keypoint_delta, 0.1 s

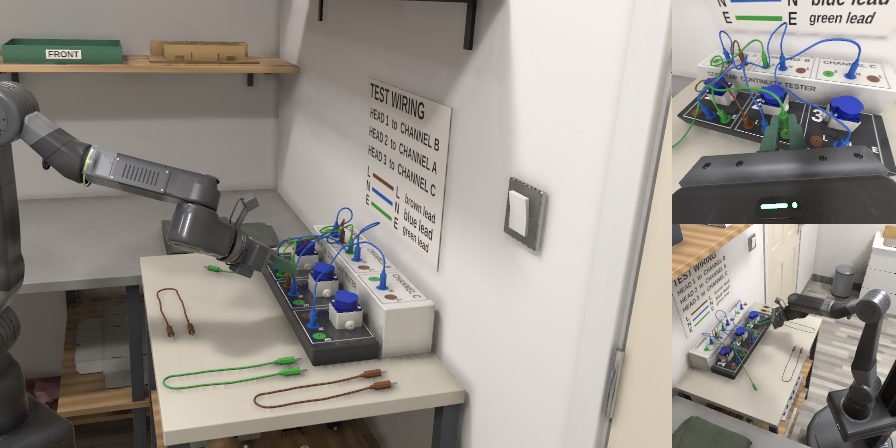R -75 517 1301, 72 48 51, 59 -2 -81, 12. Base. Camera 636, 1 31 95, 100 -4 0

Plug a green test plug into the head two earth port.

R512519508508498489494500508
